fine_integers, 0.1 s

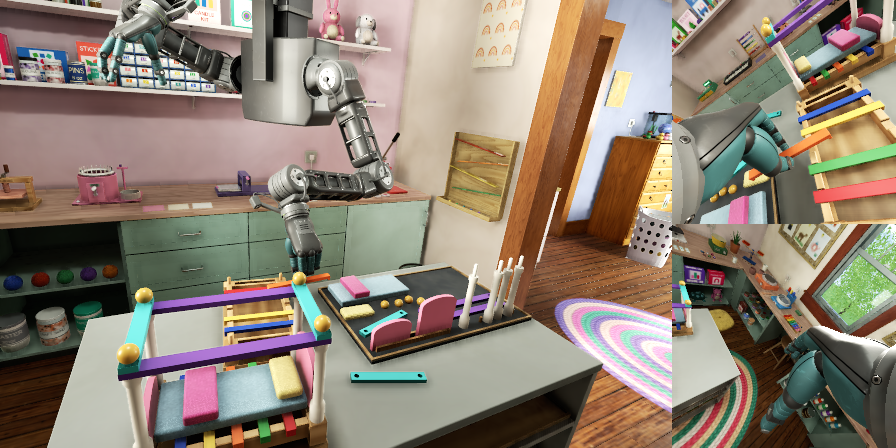R 544 49 517, 0 0 -100, 100 0 0, 96, tips 15 -12 123, 21 106 124, 4 106 125, -13 107 122. L 446 455 113, -1 -1 -100, -42 -91 1, 2, tips 14 -34 124, 16 -59 126, 7 -44 64, -11 -42 58. Base. Camera 1006 909 507, -79 -51 -34, -56 82 6
54360,4906,51694,22206,22216,-3,9600,1493,-1202,12307,2112,10564,12424,394,10632,12533,-1255,10667,12163,44620,45531,11341,30619,-6725,-81,213,1443,-3429,12416,1559,-5869,12620,677,-4415,6446,-1058,-4207,5780,0,0,0

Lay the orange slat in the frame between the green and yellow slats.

54375,4898,51675,22210,22222,0,9600,1492,-1200,12307,2113,10562,12425,393,10631,12533,-1256,10666,12164,49016,43210,11041,30079,-8846,-88,0,1503,-4289,12253,1670,-5011,12368,670,-4409,6426,-1061,-4209,5772,2,-4,-2
